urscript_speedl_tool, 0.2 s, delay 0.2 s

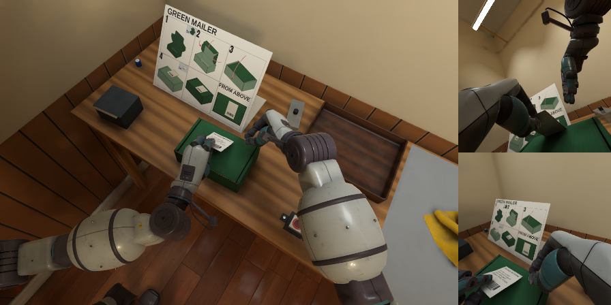R 84 679 431, -53 84 14, 24 -1 97, 0, tips 20 47 152, 27 63 155, 9 54 85. L -36 688 405, 27 53 80, -6 84 -54, 0, tips 21 -50 153, 25 -67 155, 9 -55 83. Camera 832, 3 87 49, 100 -3 0

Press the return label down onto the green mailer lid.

speedl(in_tool([0.118, 0.042, 0.151, 0.00, 0.00, 0.00]), a=5) # right
rq_move(255) # right
set_thumb([0.000, 0.000, 0.000]) # right
set_index([0.000, 0.000, 0.000]) # right
set_middle([0.000, 0.000, 0.000]) # right
speedl(in_tool([-0.004, 0.035, 0.026, -0.69, -0.13, 0.09]), a=5) # left
rq_move(255) # left
set_thumb([0.000, -0.006, -0.004]) # left
set_index([0.000, 0.005, -0.005]) # left
set_middle([0.000, -0.005, -0.016]) # left
